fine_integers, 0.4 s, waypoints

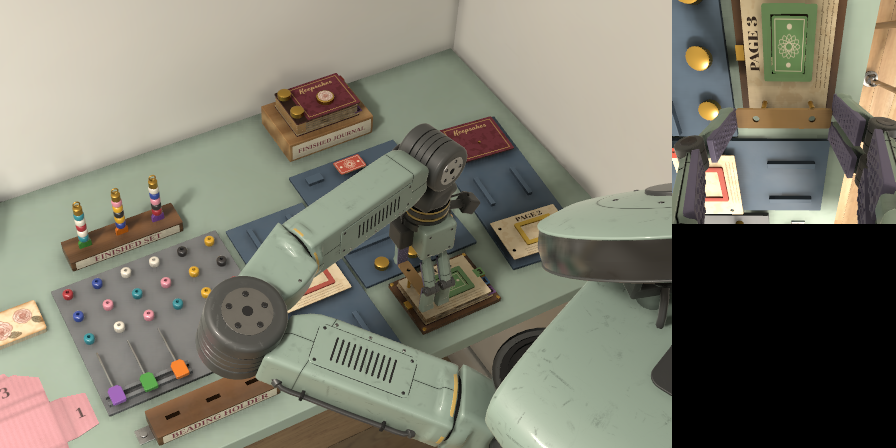R 536 -195 64, 0 0 -100, -93 37 0, 81. Base. Camera -27 692 1328, 42 -52 -74, -76 -64 2
53633,-19461,6427,-17611,25953,-3,8060,0,0,0

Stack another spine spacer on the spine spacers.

53277,-19385,6261,-17643,25988,39,7656,-8,16,1
